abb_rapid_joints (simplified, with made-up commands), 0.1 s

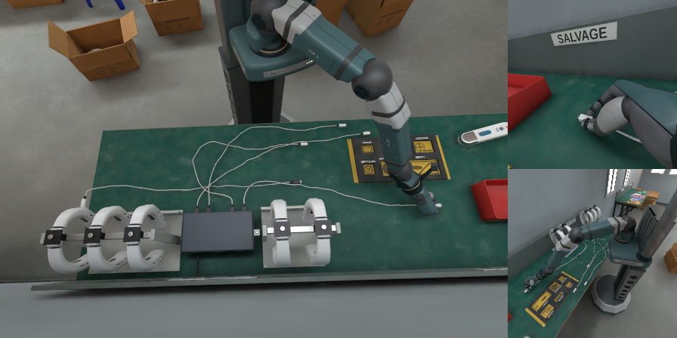R joints -28 88 57 -23 62, 722 395 19, 21 71 -67, 96 -29 0, 0, tips 16 35 124, 16 57 126, 6 44 66. Torso joints 716. Base. Camera 669 -268 989, -32 9 -94, 36 93 -3
MoveAbsJ [-28.1,88.4,56.8,-22.8,61.8], v10, fine, tool0;
g_MoveTo 0.2;
Set_thumb [15.8,35.3,124.3];
Set_index [16.0,57.3,126.1];
Set_middle [6.2,43.8,65.8];
Set_torso [715.8];
Set_base [0.0,0.0,0.0];

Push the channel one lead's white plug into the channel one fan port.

MoveAbsJ [-28.0,83.1,62.5,-23.1,61.7], v300, fine, tool0;
g_MoveTo 0.0;
Set_thumb [16.8,46.3,121.3];
Set_index [18.0,44.3,122.1];
Set_middle [6.2,43.8,62.8];
